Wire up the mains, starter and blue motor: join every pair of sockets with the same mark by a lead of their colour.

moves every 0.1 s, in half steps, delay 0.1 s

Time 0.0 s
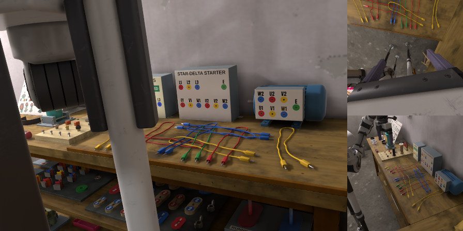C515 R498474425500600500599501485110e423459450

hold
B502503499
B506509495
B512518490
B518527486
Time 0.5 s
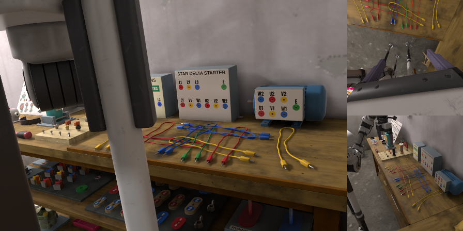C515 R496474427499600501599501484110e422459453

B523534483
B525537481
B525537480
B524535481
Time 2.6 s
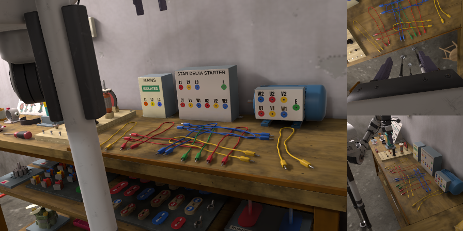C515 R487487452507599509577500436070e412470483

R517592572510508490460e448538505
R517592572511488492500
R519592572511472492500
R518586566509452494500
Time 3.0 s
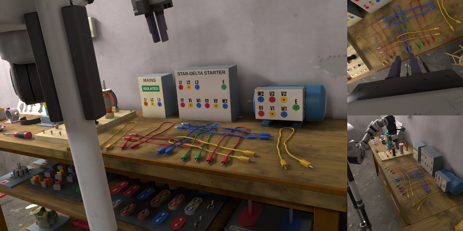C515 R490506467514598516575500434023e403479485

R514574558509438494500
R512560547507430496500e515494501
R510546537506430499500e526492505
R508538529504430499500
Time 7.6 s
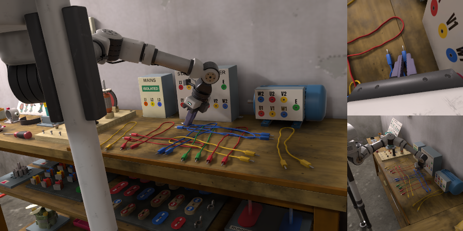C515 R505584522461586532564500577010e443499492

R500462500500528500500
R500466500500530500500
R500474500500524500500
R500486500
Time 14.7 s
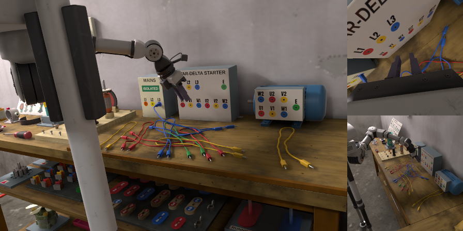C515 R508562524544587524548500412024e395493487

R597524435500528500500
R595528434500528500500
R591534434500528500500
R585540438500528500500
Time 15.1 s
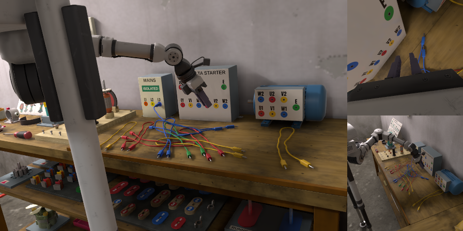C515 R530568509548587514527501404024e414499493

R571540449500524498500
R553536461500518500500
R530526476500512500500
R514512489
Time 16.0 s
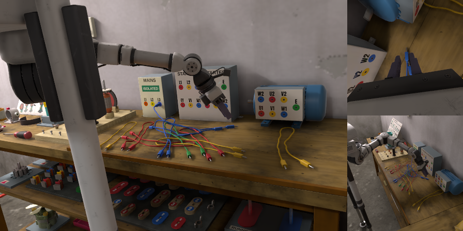C515 R542576500550587507513500401024e424505495

R502536500
R502534500
R500528500
R500524498
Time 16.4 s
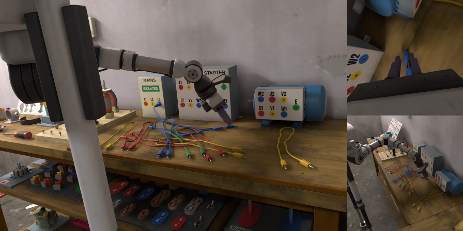C515 R542583500550587507513500401024e425508495

R500520498
R500512500
R500506500
R500504500500500500476
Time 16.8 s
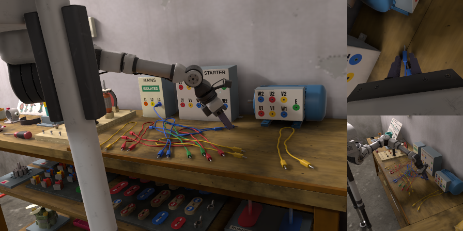C515 R542586500550586507513500401024e426510495

hold
hold
hold
R501500504
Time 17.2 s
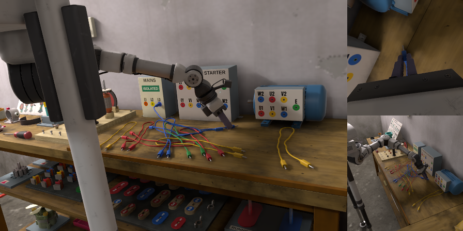C515 R542586499550586506513500401010e426510495

R501488504500494500500
R500472502500488500500
R500458500500480500500
R500458500500474500500
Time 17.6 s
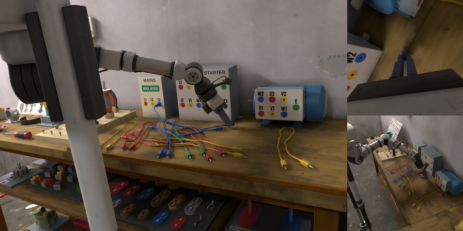C515 R542582500549586509518500402010e426508495

R500464500500470500500
R500470500500472500500
R500480500500482500500
R500492500
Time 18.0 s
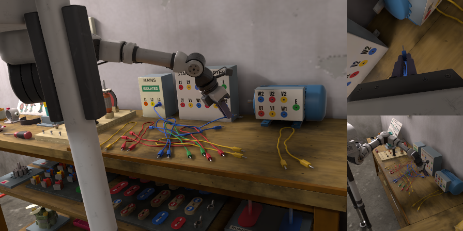C515 R542575500547587518537500407010e427502494

hold
hold
R487478509500492500500
R471456520500482502500
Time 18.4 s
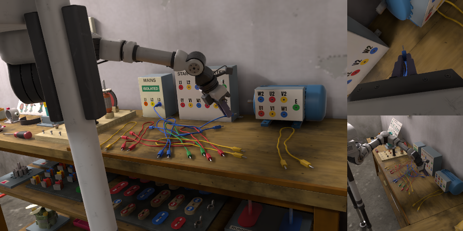C515 R542575500546587519538500408010e427501494

R450442535498474502500
R435446542498468502500
R421454551498462502500
R417464552498460502500
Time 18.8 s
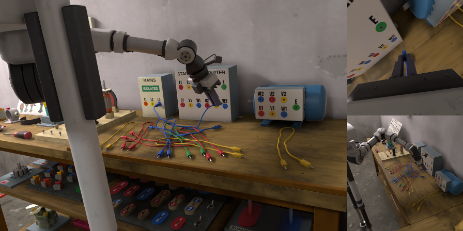C515 R529563509539587528559500419010e418492492

R414482557498460502500
R418502558498460502500
R433530552498462502500
R455552540498468502500
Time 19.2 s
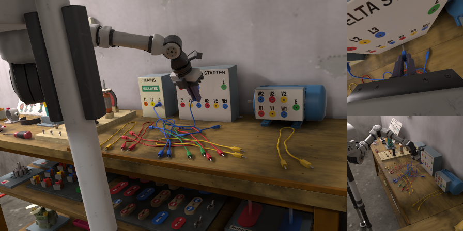C515 R514561519530588536577500436010e410488490

R477556525498478500500
R493546514500488500500
R499526506
R500510502
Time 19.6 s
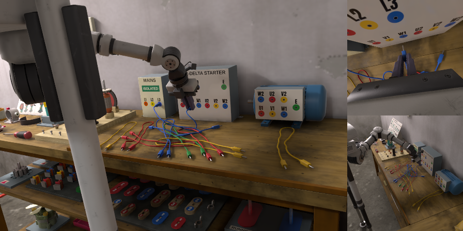C515 R510572524525589539585500447010e410493491

hold
hold
R511498504504500499500
R520494510505500497500
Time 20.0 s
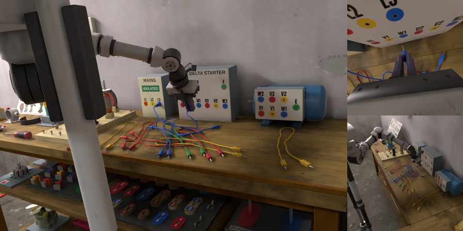C515 R510572524525588540585500447010e410493491

R521494512505500497500
R515498513
R510500510
R506500511
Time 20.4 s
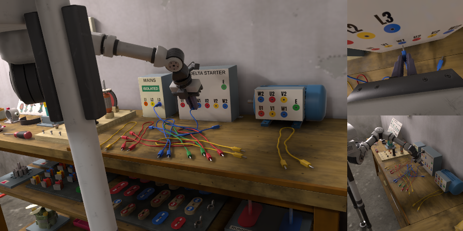C515 R514571527526587542585500447010e413494492

R504500509
R504500509
R506500509
R506502511
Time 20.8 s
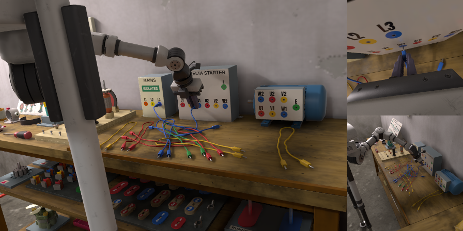C515 R515571528526587542585500447010e413494492

R506502507
hold
hold
hold
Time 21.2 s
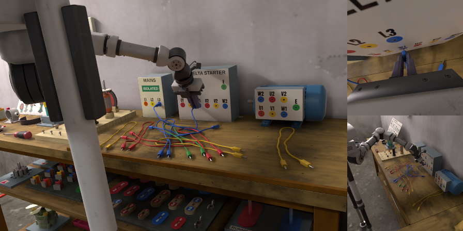C515 R515571529526587542585500447010e414494492

R503502505502500498500
R506502511
R509502514
R512502518502500500500
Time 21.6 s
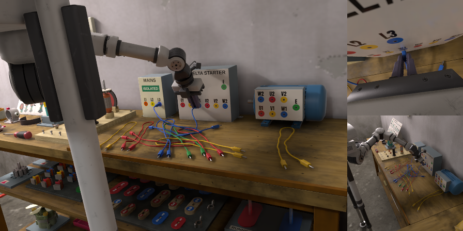C515 R516571530527586543585500447010e415495492

R512504520
R515504523
R515506525505500497500
R513504524
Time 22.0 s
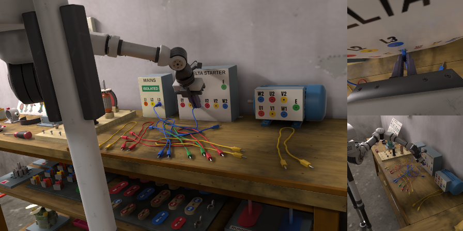C515 R516571531526587542585500448010e416495492

R509504516504500497500
R504502509502500498500
R504502507
hold
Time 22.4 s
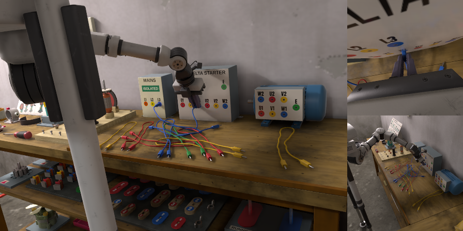C515 R516571531526587542585500448010e416495492

hold
R506502507502500498514
hold
hold
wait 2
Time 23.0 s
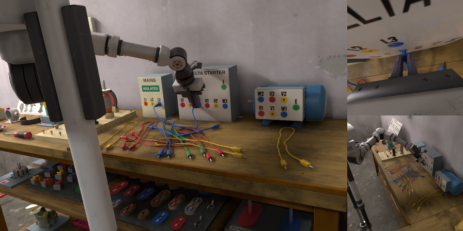C515 R517571531526586543585500448019e416495492

hold
R498496498500498500500
R492486491500484500500
R486472480500466500500
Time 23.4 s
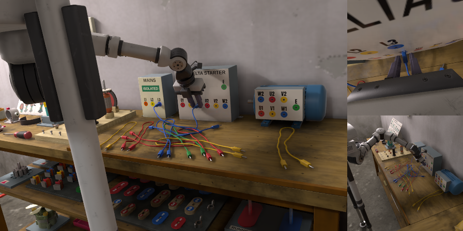C515 R517571531526586543585500448024e416495492

R479464470500452500500e515472495
R472464465500442500500e522474496
R465470460500436500500
R461476459500432500500
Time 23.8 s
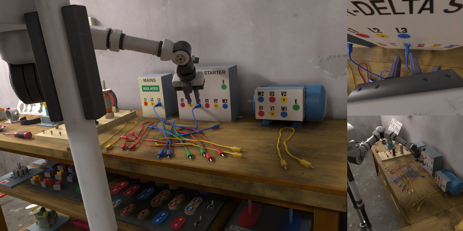C515 R513565526512586549597500476024e418490491

R459482457500430500500
R456488456500430500500
R454492456500430500500
R454496456498430500500
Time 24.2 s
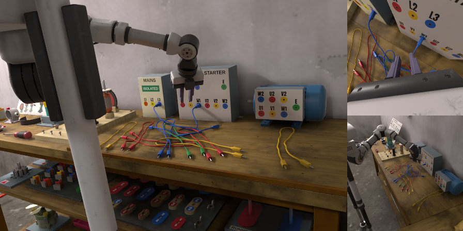C515 R503561516485586548595499530024e425485490

R454500456498428500500
R454502454498428500500
R450506455500430500500
R450506457500430500500
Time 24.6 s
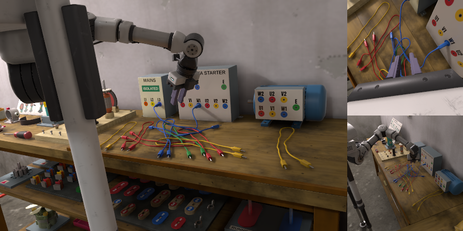C515 R493560507464587535569500573024e427486491

R448510458500430500500
R450510457500430500500
R450512455498430500500
R450512455498430500500
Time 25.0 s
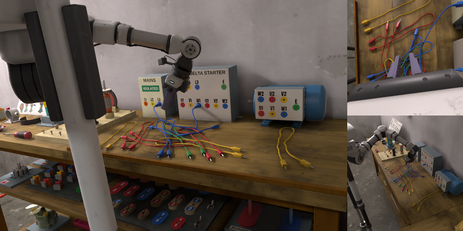C515 R484562500453587517532499595024e425487491

R450514455500430500500
R450516457500430500500
R452518457500430500500
R450520457500430500500
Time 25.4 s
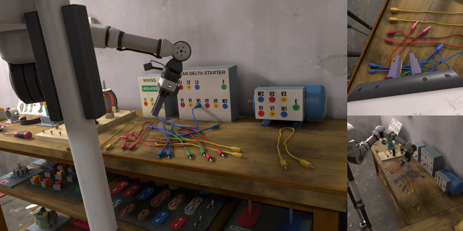C515 R473565490451587489477500597024e413490491

R450522457500430500500
R452524457500430500500
R455528458500434500500
R457530462500438500500
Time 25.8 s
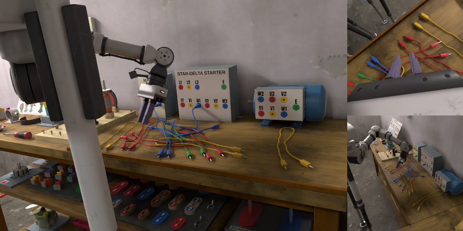C515 R464569482461587469438500579024e402491488

R465530468500448500500
R472528475500458500500
R485518485500476498500
hold
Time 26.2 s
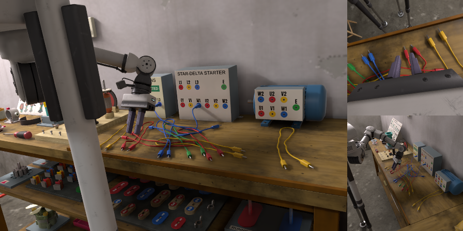C515 R457575475475587457413499550024e388492484

R500500500500500500500
hold
R500502502
R498512502500498500500
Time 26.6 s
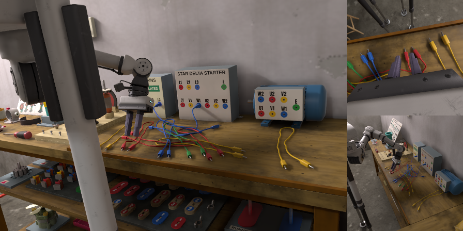C515 R456576474477587456411500546024e387493483

R498524500500496500500
R498532500500496500500
R500534500
R500530500500498500500
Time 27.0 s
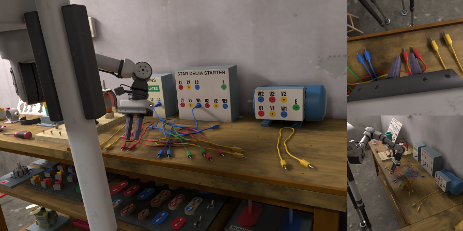C515 R456580474478587455410500545024e387495484

R500524500
R500516500
R500512500
hold
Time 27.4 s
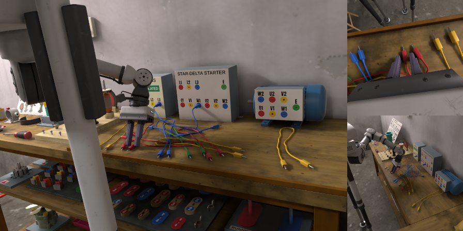C515 R456585474478587455410500544024e387498485

hold
R502500502500500500477
hold
R500500500
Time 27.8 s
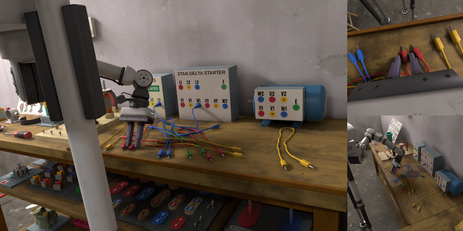C515 R456586474478587455410500544024e388498485

hold
hold
hold
R500498500
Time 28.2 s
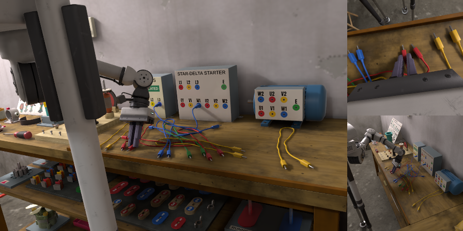C515 R456586474478587455410500544010e387498485

R500484500500506500500
R500468500500512500500
R502460500500520500500
R500460500500526500500
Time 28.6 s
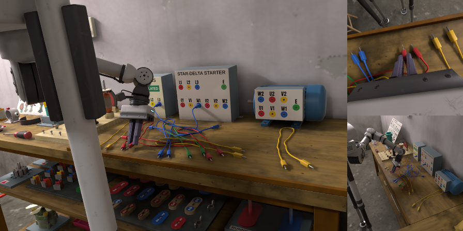C515 R456582474476587456413500549010e388495484

R500464500500530500500
R500470498498528500500
R500482500498518500500
R500492500
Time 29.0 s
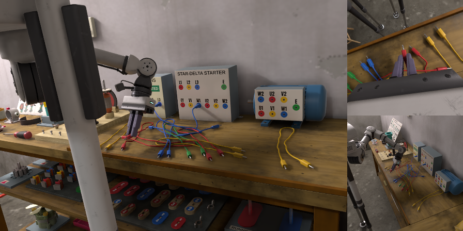C515 R456575474468587462424500565010e391492485

hold
R500500500
R500500502500502500500
R499490515500516500500
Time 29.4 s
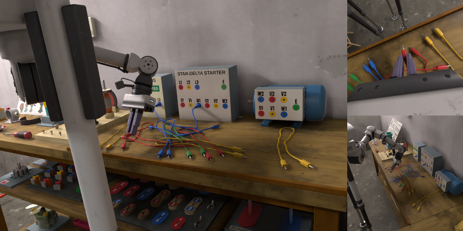C515 R456574474467586462424500566010e391491485

R499478527500532500500
R498472541500546502500
R496472550500554502500
R496472558500560502500
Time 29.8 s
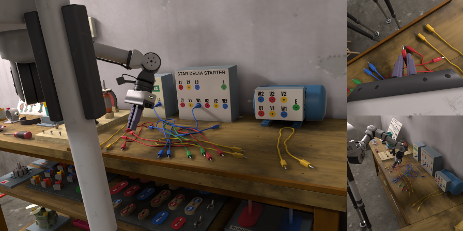C515 R455571479460586469439500579010e394490486

R497474564500564500500
R498478568500566500500
R496480568500566502500
R494482571500566502500
